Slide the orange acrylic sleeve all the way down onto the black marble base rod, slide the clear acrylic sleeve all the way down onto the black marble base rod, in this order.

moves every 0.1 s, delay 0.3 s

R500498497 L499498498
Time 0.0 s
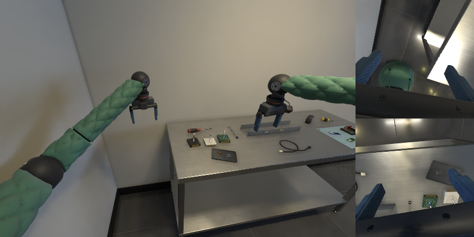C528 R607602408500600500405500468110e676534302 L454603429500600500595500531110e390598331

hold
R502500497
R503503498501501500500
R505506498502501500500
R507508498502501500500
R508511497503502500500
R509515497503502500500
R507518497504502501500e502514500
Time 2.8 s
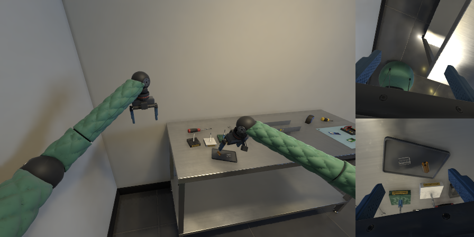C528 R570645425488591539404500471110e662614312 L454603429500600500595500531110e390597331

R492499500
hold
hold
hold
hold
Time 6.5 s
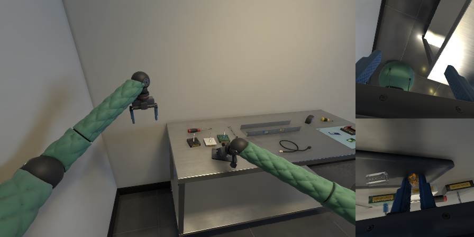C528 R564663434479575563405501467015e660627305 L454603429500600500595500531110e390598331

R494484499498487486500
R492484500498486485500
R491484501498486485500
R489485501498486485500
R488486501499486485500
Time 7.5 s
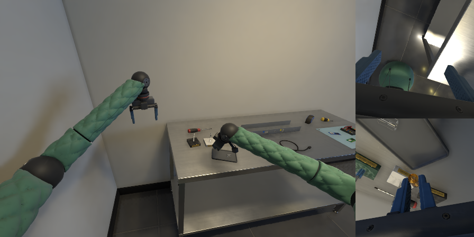C528 R556650435493585552441539429015e653617324 L454603429500600500595500531110e390598331

R482489503499487485500
R482489503499487486500
R482489504498487486500
R482491504498487485500
R481491505499486485500
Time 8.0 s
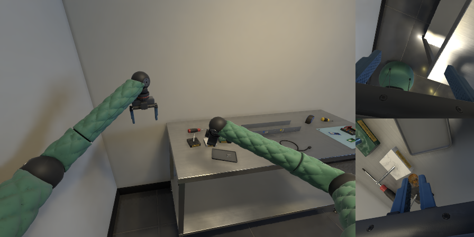C528 R548646437503587550468548418015e646617333 L455603429500600500595500531110e391598331

R481491505499486485500
R482492505499487485500
R482493505499487485500
R482493505499486485500
R483493505499486485500
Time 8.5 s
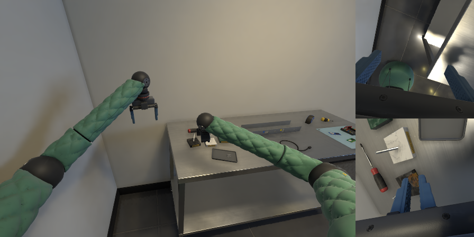C528 R538641440515586549505549413015e633615345 L455603429500600500595500531110e391598331

R483493505498486485500
R485494505498487485500
R486494505499487486500
R487495505499486486500
R488495505499486485500
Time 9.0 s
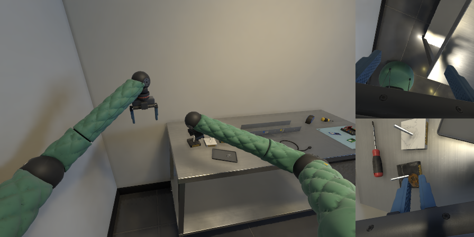C528 R530639443525582552539541417015e624611354 L455603429500600500595500531110e391597331

R489496505499487485500
R490497505499487485500
R493497505499486486500
R495497505498486486500
R497497505498487486500
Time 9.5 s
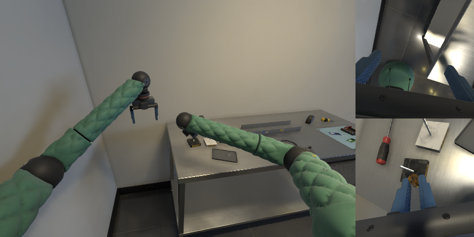C528 R524638446532576557565526428015e619608359 L455603428500600500595500531110e391598331

R498498504499488487500
R498498502500491490500
R499498501500494493500
hold
R500498499500499499500
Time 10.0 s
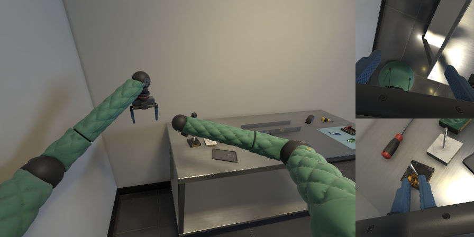C528 R522637450536568563585504447015e617602362 L455603428500600500595500531110e391597331

hold
hold
R501498503
R504500509
R507501515
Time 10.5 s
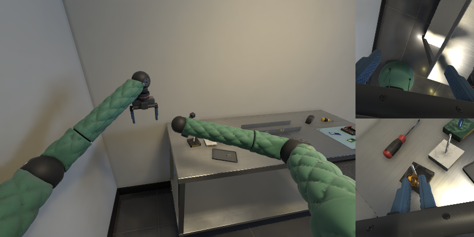C528 R522637450537567565587500451015e617602362 L455603428500600500595500531110e391597331

R509502518
R509502518
R507503516
R504502509
R501502503
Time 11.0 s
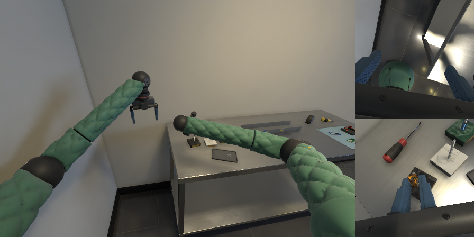C528 R525639457537567565587500450015e617601362 L455603428500600500595500531110e391597331

R500502499
R499502499
R499502499
R499503499
hold
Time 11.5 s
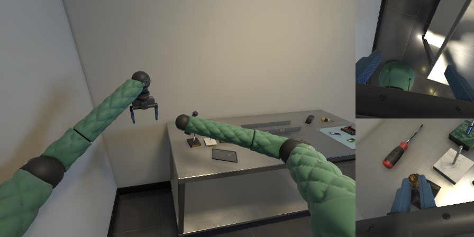C528 R527641461537567565587500450015e616602362 L455603428500600500595500531110e391598331

R500502499
hold
hold
hold
R499497498
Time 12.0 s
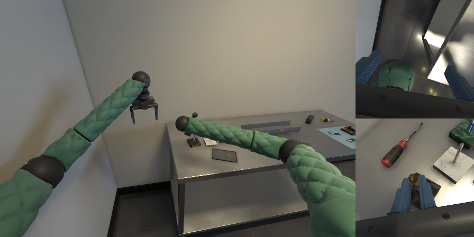C528 R527643461537567565587500450015e616603362 L455603429500600500595500531110e391598331

hold
R498497498
hold
hold
hold
R499501498
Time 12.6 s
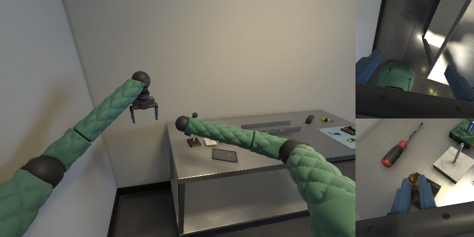C528 R527642461537567565587500450015e616602362 L455603428500600500595500531110e391597331

R499505498
R499512498
R499516499
R499519499e492506502
R499519499e491507502
R500517498
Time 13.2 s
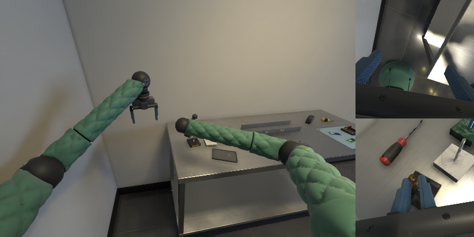C528 R526646461537567565587500450015e616604362 L455603428500600500595500531110e391598331

R499517498
R500512499
R499509499
R500505499
R500503498
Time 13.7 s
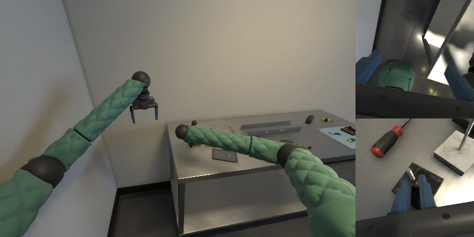C528 R526657461537567565587500450015e615607361 L455603428500600500595500531110e391598331

hold
hold
hold
hold
R499498499499500500521
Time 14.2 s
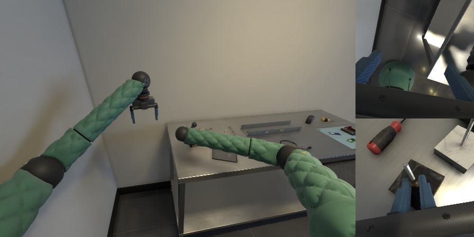C528 R526659461537567565587500451015e615608361 L455603428500600500595500531110e391598331

hold
hold
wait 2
R500498499
R499497498
R497495494
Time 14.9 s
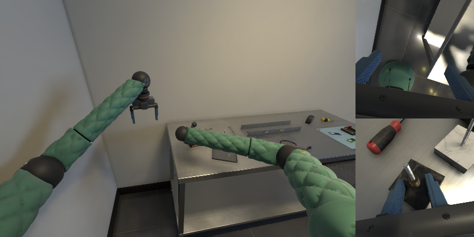C528 R526659461537567564587500451036e615608361 L455603428500600500595500531110e391598331

R495492490
R492488484500501500500
R491484479499502502500
R495484479497504506500
R503485481494507509500
R510487484492509512500
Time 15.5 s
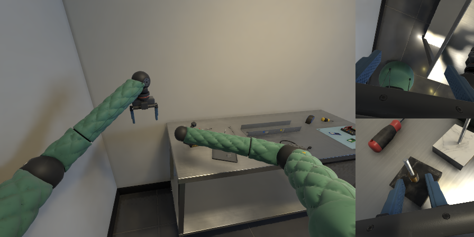C528 R525657457537567564587500450036e615608361 L455603428500600500595500531110e391598331

R513488485492510513500 L500498499
R518489486491510514500
R520490486491510514500
R524491486491510513500
R525492486491510513500
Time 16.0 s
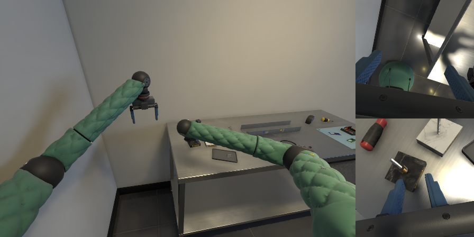C528 R527650448532579552579509439036e620607358 L455603429500600500595500531110e391597331

R527494486491510514500
R527494487491510514500
R530495487491510514500
R530496487491510514500
R531498487491510514500
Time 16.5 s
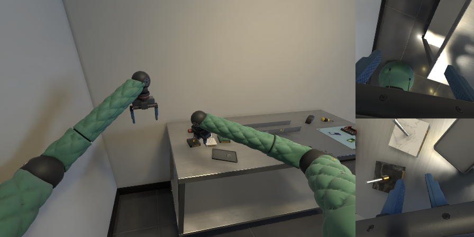C528 R541647441516593532562516423036e635606348 L455603429500600500595500531110e391597331

R530499488491510513500
R531499489491510513500
R529500489492509513500
R530501489492510514500
R528503489491510514500e517493483
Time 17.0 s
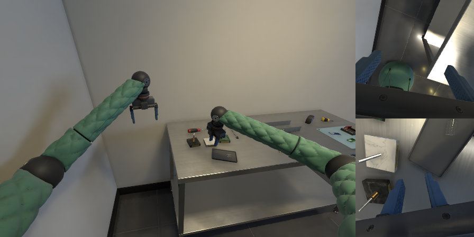C528 R555646436498599517545516412036e647603339 L455603429500600500595500531110e391597331

R527503490491510514500
R525504490491510514500
R523505490491510514500
R521505491492509513500
R515503493494507510500
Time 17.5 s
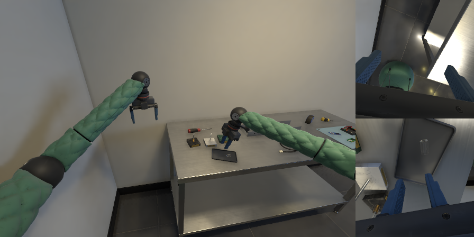C528 R570648431476597504525510404036e659598327 L455603429500600500595500531110e390598331

R510502495496505507500
R504500497498503504500
R501499498499501501500
hold
hold
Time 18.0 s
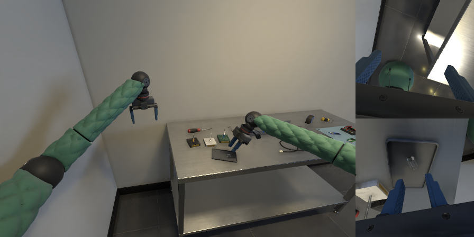C528 R579651428457590496509501400036e666594319 L454603429500600500595500531110e390598331

hold
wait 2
R499499499
hold
hold
R500498499
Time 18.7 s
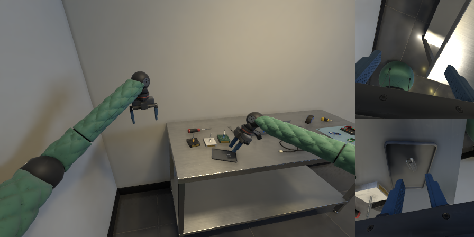C528 R580651428456590496509500400036e666594319 L454603429500600500595500531110e390598331

hold
R500499499500499502500
R498502499500498504500
R497506499499496507500
R495510499498494511500
R494512499498493514500
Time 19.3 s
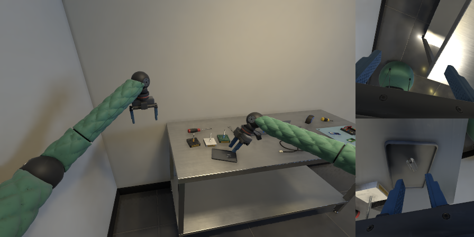C528 R579652428455589495510500401036e666595319 L454603429500600500595500531110e390598331

R494514499498493515500
R496513499498494512500
R497512499499496507500
R498510499500499503500
R499507498500500501500
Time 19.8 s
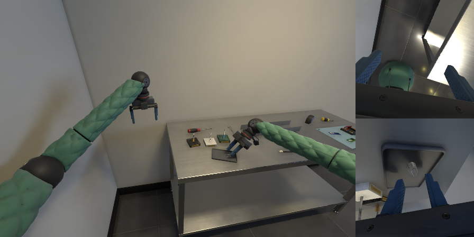C528 R577659428438577487521500402036e663601319 L454603429500600500595500531110e390598331

R499503498
hold
R500499499
R500499499500500500464
hold
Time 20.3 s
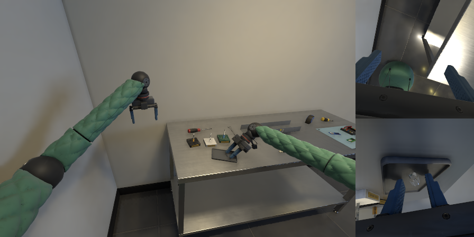C528 R577663428435574484523500403036e661606320 L454603429500600500595500531110e390598331

hold
hold
hold
hold
hold
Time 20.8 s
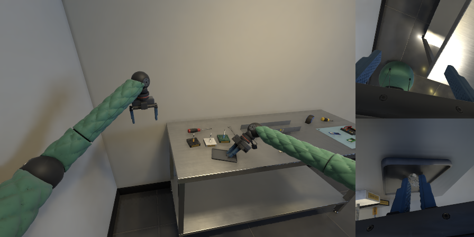C528 R577663428435574484523500403015e661606320 L454603429500600500595500531110e390598331

hold
R499495499502499498500
R498491499504498495500
R497486500506496492500
R494482501508494489500
R490480502510493487500
R486480503511493486500
R482481504511493485500
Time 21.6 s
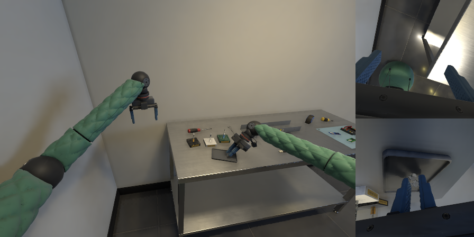C528 R576661428440579486526503404015e662604320 L454603429500600500595500531110e390598331

R478482505511493485500
R474484506511493486500
R472484507511493486500e478505525
R469485507511493486500
R468485508510493486500
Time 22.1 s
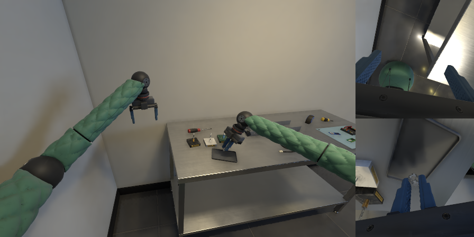C528 R567651431465594497542513410015e657602328 L454603429500600500595500531110e390598331

R467487508510494486500
R466488509511494485500
R465489509511493485500
R465489509511493486500
R466490509511493486500
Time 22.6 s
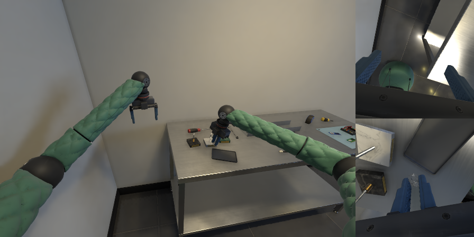C528 R551645436489599513556517419015e645603341 L455603429500600500595500531110e391598331

R467491510511493485500
R469491510511492485500
R471492510511492486500
R475493509511493486500
R476494509511493486500
